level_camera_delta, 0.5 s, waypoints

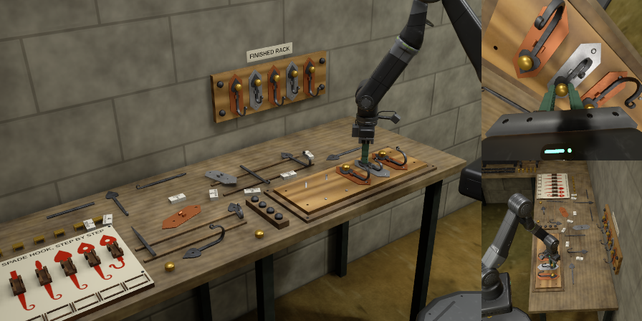R 371 723 1487, 0 100 0, -23 0 -97, 24. Base. Camera 1572, -2 43 90, 100 5 0

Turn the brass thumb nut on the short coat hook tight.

R500499500499637500497 B500500500
